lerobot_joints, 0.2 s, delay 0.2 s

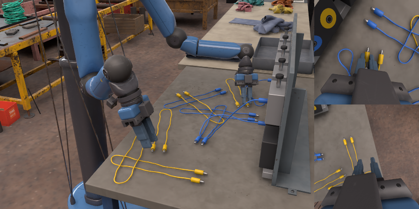R joints 42 2 123 14 -107 -31, 408 -440 172, 37 -3 -93, -8 -100 0, 24. L joints 10 24 62 29 -82 -83, 603 202 18, 17 -45 -87, -94 -35 0, 13. Torso joints 775. Base. Camera 732 -1136 681, -35 82 -46, 93 37 -4
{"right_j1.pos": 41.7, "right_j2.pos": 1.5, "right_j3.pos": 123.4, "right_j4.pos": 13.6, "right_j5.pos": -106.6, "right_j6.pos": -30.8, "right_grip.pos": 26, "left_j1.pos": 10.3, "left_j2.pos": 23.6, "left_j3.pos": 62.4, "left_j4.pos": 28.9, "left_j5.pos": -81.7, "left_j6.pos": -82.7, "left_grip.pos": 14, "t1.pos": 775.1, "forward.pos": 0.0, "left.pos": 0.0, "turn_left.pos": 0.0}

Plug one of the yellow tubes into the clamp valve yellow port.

{"right_j1.pos": 41.7, "right_j2.pos": 1.5, "right_j3.pos": 123.5, "right_j4.pos": 13.6, "right_j5.pos": -106.6, "right_j6.pos": -30.8, "right_grip.pos": 26, "left_j1.pos": 10.5, "left_j2.pos": 23.3, "left_j3.pos": 64.5, "left_j4.pos": 28.8, "left_j5.pos": -83.4, "left_j6.pos": -82.1, "left_grip.pos": 0, "t1.pos": 775.1, "forward.pos": -0.1, "left.pos": -0.1, "turn_left.pos": 0.0}
